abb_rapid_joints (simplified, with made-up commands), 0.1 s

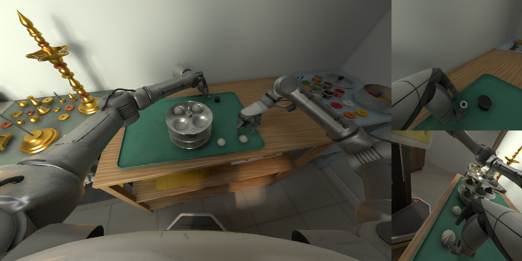R joints 39 55 -29 112 105 -89 -37, 514 -223 59, -21 -2 -98, -10 99 0, 27, tips 14 21 134, 16 81 136, 6 47 80, -11 43 71. L joints 71 21 -63 58 69 -41 48, 837 -54 48, -10 -49 -87, -98 21 0, 19, tips 14 -26 134, 16 -75 135, 7 -47 80, -11 -43 72. Torso joints 643. Camera 133 0 537, 63 1 -78, 2 -100 0
T_ROB_R: MoveAbsJ [39.5,55.1,-28.8,112.2,105.0,-89.2,-36.6], v10, fine, tool0;
T_ROB_R: g_MoveTo 26.8;
T_ROB_R: Set_thumb [13.7,21.0,134.2];
T_ROB_R: Set_index [16.4,80.9,135.5];
T_ROB_R: Set_middle [6.4,47.1,80.1];
T_ROB_R: Set_ring [-10.6,43.5,71.2];
T_ROB_L: MoveAbsJ [71.3,21.1,-63.4,58.3,69.1,-40.9,47.7], v10, fine, tool0;
T_ROB_L: g_MoveTo 19.2;
T_ROB_L: Set_thumb [14.5,-25.6,133.9];
T_ROB_L: Set_index [15.9,-75.3,135.4];
T_ROB_L: Set_middle [6.9,-46.6,79.9];
T_ROB_L: Set_ring [-10.6,-43.4,71.8];
Set_torso [643.5];

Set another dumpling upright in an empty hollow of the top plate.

T_ROB_R: MoveAbsJ [39.3,55.1,-28.9,112.1,104.9,-89.2,-36.7], v40, fine, tool0;
T_ROB_R: g_MoveTo 27.2;
T_ROB_R: Set_thumb [14.2,20.8,134.2];
T_ROB_R: Set_index [16.3,81.0,135.5];
T_ROB_R: Set_middle [6.3,47.4,79.7];
T_ROB_R: Set_ring [-11.2,43.9,71.0];
T_ROB_L: MoveAbsJ [71.3,21.1,-63.4,58.3,69.0,-40.9,47.7], v10, fine, tool0;
T_ROB_L: Set_thumb [14.6,-25.4,133.9];
T_ROB_L: Set_index [15.7,-75.2,135.4];
T_ROB_L: Set_middle [6.9,-46.6,80.0];
T_ROB_L: Set_ring [-10.6,-43.9,71.0];
